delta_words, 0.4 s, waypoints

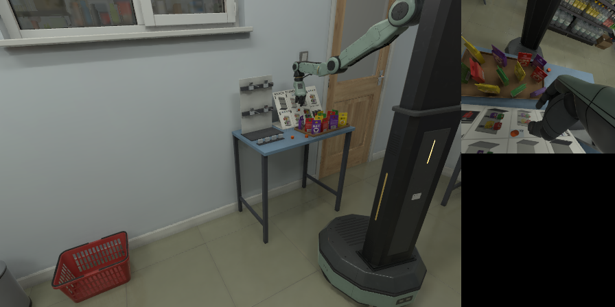R 504 432 1751, 5 89 45, -5 46 -89, 19, tips 19 29 149, 20 83 150, 8 52 90, -14 48 79. Base. Camera 622, -3 43 90, 100 8 0

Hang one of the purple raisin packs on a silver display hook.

R right 44 up 14 near 17 tipaway 3 cw 21 tipleft 5 close 1t500499500i500500500m500500500r500500500
